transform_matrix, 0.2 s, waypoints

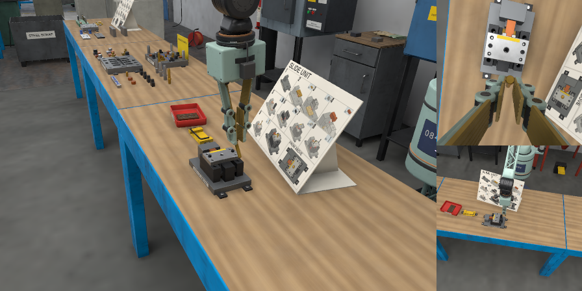R 898 -83 170, -7 -1 -100, -100 -5 7, 14. Camera 1316 643 580, -40 -79 -47, -90 44 1
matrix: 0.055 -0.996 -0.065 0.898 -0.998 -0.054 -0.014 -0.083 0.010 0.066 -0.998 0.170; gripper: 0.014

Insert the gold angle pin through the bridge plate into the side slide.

matrix: 0.009 -1.000 -0.006 0.906 -0.981 -0.008 -0.192 -0.134 0.192 0.008 -0.981 0.182; gripper: 0.000
